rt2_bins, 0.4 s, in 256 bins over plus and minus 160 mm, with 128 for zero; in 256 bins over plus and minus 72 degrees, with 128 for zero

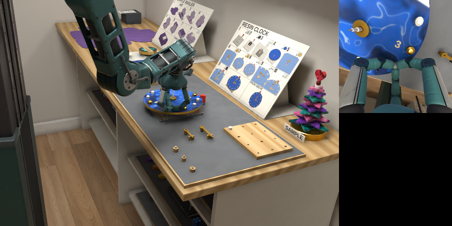R 355 311 892, -1 0 -100, 15 -99 0, 7, tips 0 -12 136, 10 6 136, -10 6 136. Base. Camera 116 -837 1467, 18 88 -45, 98 -18 4

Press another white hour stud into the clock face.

0 133 126 138 128 128 126 235 128 121 131 136 133 133 120 133 133 128 128 128
